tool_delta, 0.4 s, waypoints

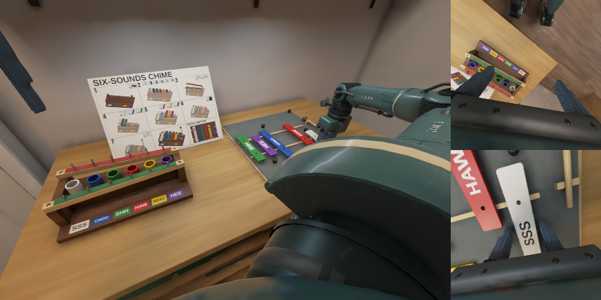R 398 419 577, -1 100 5, 93 -1 38, 48. L -240 72 130, 0 100 0, -67 0 -75, 110. Base. Head -48 38. Camera 441, 0 62 78, 100 0 0

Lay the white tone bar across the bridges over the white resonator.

R500500500500500500477 L500500500 B500500500 E501500
